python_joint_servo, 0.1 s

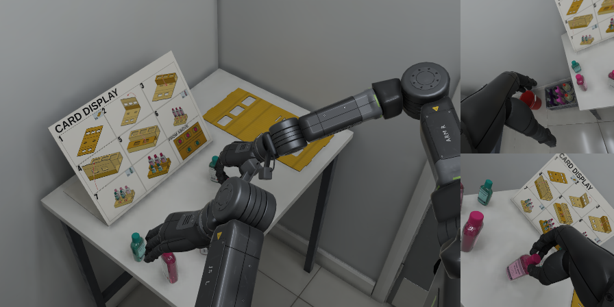R joints -51 113 40 105 63 -36 53, 538 -379 130, 12 0 -99, 99 0 12, 15, tips 16 31 124, 24 61 125, 6 59 125, -10 43 56, -22 41 51. L joints 107 10 -75 90 66 -99 75, 503 -42 313, 0 0 -100, -100 0 0, 96, tips 15 12 123, 21 -106 124, 4 -106 125, -13 -107 122, -28 -104 102. Torso joints 263. Base. Camera 273 405 1074, 23 -66 -71, -95 -32 0
right.servo_j([-0.884, 1.974, 0.690, 1.827, 1.092, -0.631, 0.933])
right.gripper.move(0.015)
right.move_thumb(0.016, 0.031, 0.124)
right.move_index(0.024, 0.061, 0.125)
right.move_middle(0.006, 0.059, 0.125)
right.move_ring(-0.010, 0.043, 0.056)
right.move_little(-0.022, 0.041, 0.051)
left.servo_j([1.862, 0.173, -1.317, 1.571, 1.153, -1.733, 1.311])
left.gripper.move(0.096)
left.move_thumb(0.015, 0.012, 0.123)
left.move_index(0.021, -0.106, 0.124)
left.move_middle(0.004, -0.106, 0.125)
left.move_ring(-0.013, -0.107, 0.122)
left.move_little(-0.028, -0.104, 0.102)
torso.move(0.263)
base.move(0.000, 0.000, 0.000)

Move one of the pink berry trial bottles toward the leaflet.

right.servo_j([-0.874, 1.989, 0.652, 1.824, 1.071, -0.603, 0.966])
right.gripper.move(0.000)
right.move_thumb(0.017, 0.041, 0.121)
right.move_index(0.023, 0.056, 0.123)
right.move_middle(0.006, 0.055, 0.123)
right.move_ring(-0.010, 0.044, 0.055)
right.move_little(-0.021, 0.041, 0.051)
left.servo_j([1.862, 0.173, -1.317, 1.572, 1.153, -1.733, 1.312])
